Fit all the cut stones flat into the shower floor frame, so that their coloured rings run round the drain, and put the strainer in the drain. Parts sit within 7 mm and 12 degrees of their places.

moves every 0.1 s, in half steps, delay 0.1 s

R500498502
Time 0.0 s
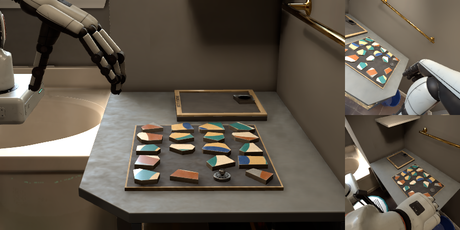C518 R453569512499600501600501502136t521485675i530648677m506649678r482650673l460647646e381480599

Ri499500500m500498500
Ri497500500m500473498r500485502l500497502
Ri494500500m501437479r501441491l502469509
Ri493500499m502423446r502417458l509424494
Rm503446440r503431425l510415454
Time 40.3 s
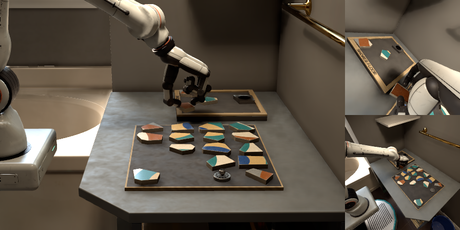C518 R511617630498600499594502534016t524540655i524592657m509564589r486560579l469559572e390508604

R501498579500518498500
R502498577500520498500
R501498579502520498500
R501498583502520500500
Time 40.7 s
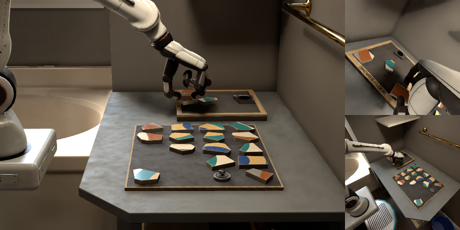C518 R512617647498600498598502520016t524540655i524592657m509564589r486560579l469559572e392509607

R500496587500522500500
R501500591500522498500
R501506591500522498500
R500512573502518500500
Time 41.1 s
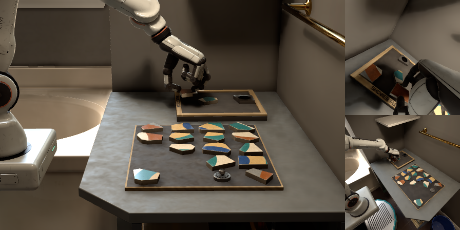C518 R512617666499600498600501504016t524540655i524592657m509564589r486560579l469559572e399511615

R500516551502512500500
R500512526502506498500
hold
hold
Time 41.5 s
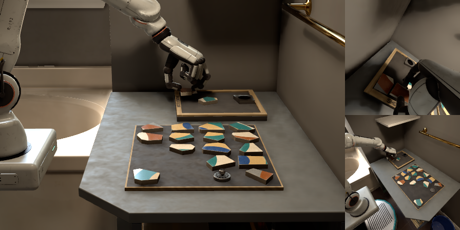C518 R513621676499600498600501496016t524540655i524592657m509564589r486560579l469559572e403512619

R498498498500500500500
hold
R498500498
R499504496
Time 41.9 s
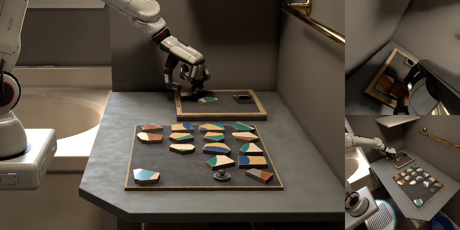C518 R513621676499600498600501495016t524540655i524592657m509564589r486560579l469559572e403512619

R499508496
R498512498500502500500
R498512498
R496510497
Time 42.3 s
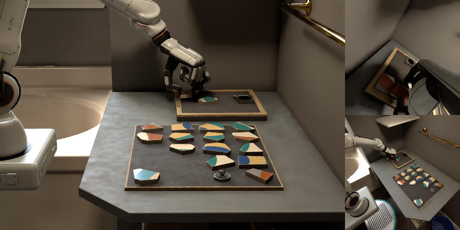C518 R513623676499600498600501495016t524540655i524592657m509564589r486560579l469559572e404513620

R496506497
R496506499
R498506500
hold
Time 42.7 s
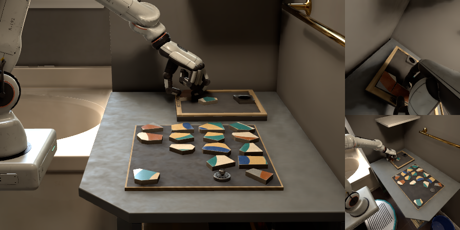C518 R512625676499600498600501495016t524540655i524592657m509564589r486560579l469559572e404513620

hold
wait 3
R499498496
hold
R499498496
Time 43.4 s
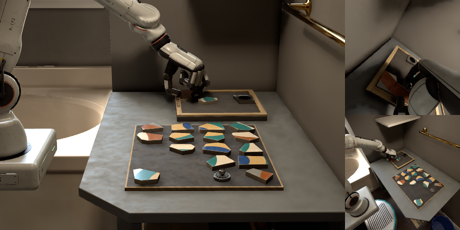C518 R512626676499600498600501495016t524540655i524592657m509564589r486560579l469559572e404513620

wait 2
Rt501510496i502491497
Rt500503499i500497499
Rt500499500i500501500
Rt500498500i500502500
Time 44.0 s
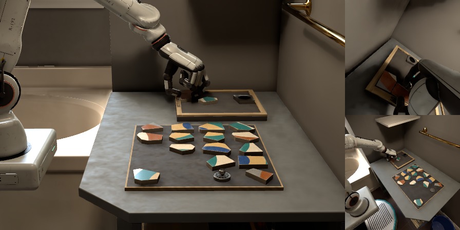C518 R512626676499600498600501495016t524540655i524592657m509564589r486560579l469559572e404513620

hold
Rt500499500i500501500m500499504r500499502l500499502
Rm500498509r500496505l501496504
R498496498t500498500i499502500m500497511r500498509l501498507
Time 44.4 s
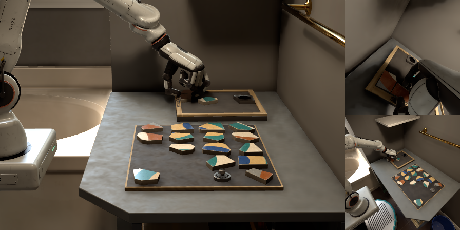C518 R512626676499600498600501495018t524539655i524594657m509563593r486558582l469557574e404513620

R498490498t499492501i499508501m500499510r500499506l501499504
R497480493500502500500m500500507r500500503l501500503
R493464479500512500500r500500503l501500502
R487456457500526500500l500500502
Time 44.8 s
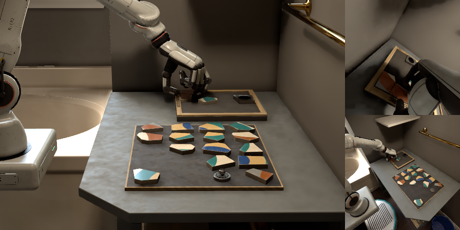C518 R512622674499600498600501491029t523531656i523601658m509561604r486557588l470556580e402512619

R477466427500544500500m500500501r500500503l500500502
R470484400500562500500r500500503l500500502
R463494378500576500500r500500503l501500502
R459498368498582502500l501500502
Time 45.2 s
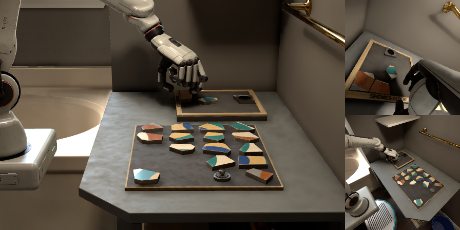C518 R506617654500600500587501450030t523531656i523602658m509561605r486557592l469556582e396510614

R459500364498584502500l501500502
R459500364498584502500r500500501
R458500361495586503500
R458502361495586503500
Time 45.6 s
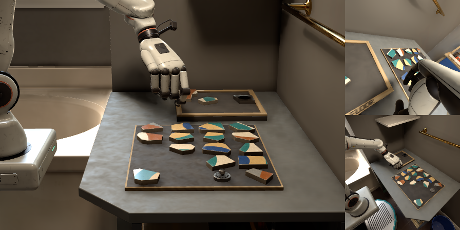C518 R497616625500600502541501409030t523531656i523602658m509561605r486557594l470556584e394509610

R459502364495586503500
R459502368495582503500
R464508383495574503500
R471516404497560504500
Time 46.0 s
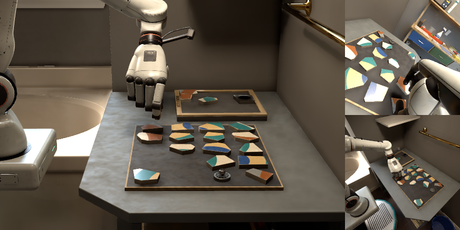C518 R489617598501600501483502402030t523531656i523602658m509561605r486557594l470556584e398510608

R479524432497542504500
R485524457495526503500
R493514481
hold
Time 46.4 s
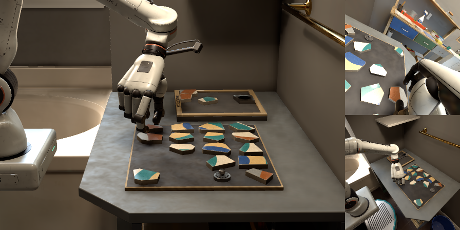C518 R486621588499600500462500408030t523531656i523602658m509561605r486557594l470556584e402511607

hold
R498502500
R498510500
R498520500
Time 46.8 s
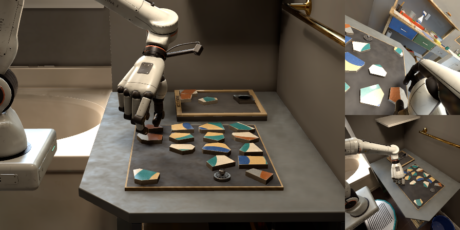C518 R486622588499600500462499408030t523531656i523602658m509561605r486557594l470556584e403511607

R498524500
R498522500
R498516500500502500500
R498508498
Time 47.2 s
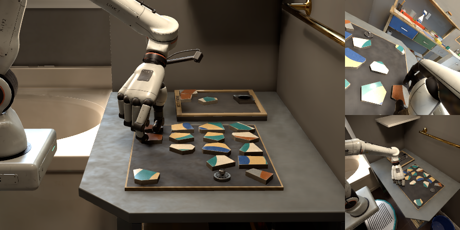C518 R486627588499600499461499408030t523531656i523602658m509561605r486557594l470556584e406512607

hold
hold
hold
Rt501505499i500495499
hold
